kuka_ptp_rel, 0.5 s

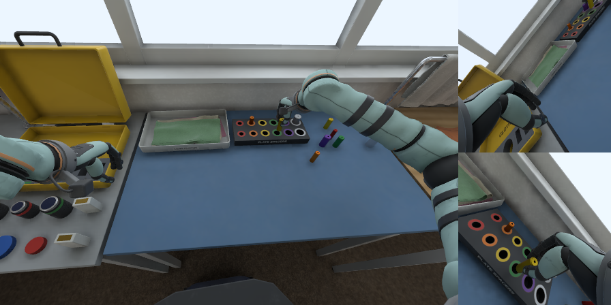R joints 65 64 -42 99 78 -85 72, 625 -266 92, -1 0 -100, 100 0 -1, 11, tips 13 26 105, 18 50 106, 3 50 105. L joints 51 71 -22 142 95 -111 97, 441 206 148, 0 0 -100, -98 17 0, 20, tips 13 -23 105, 18 -55 105, 3 -56 105. Torso joints 149. Base. Head -8 38. Camera 209 -12 491, 60 -11 -79, -14 -99 4

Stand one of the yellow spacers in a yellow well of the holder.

R: PTP_REL {A1 7.00, A2 -11.00, A3 -2.42, A4 -15.45, A5 -3.07, A6 0.99, A7 -5.19}
R: GRIP(0.0)
R: SET_thumb({thumb_x 0.0, thumb_y 1.0, thumb_z 0.0})
R: SET_index({index_x 0.1, index_y -1.1, index_z -0.1})
R: SET_middle({middle_x 0.8, middle_y -1.2, middle_z -0.3})
L: PTP_REL {A1 0.05, A2 0.03, A3 -0.03, A4 0.08, A5 0.04, A6 -0.04, A7 0.10}
L: GRIP(20.4)
